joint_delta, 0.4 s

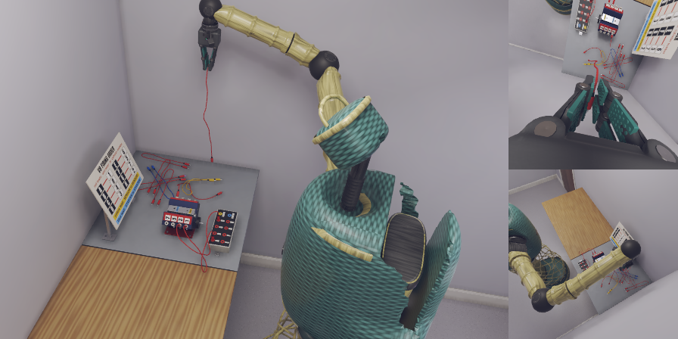R joints 134 60 64 76 108 107 -88, 738 -585 671, 1 2 -100, 98 20 1, 9. Torso joints 809. Base. Camera 56 934 1534, 21 -73 -65, -94 -34 8

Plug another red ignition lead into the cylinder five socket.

R505500510543543499555491 B500500500
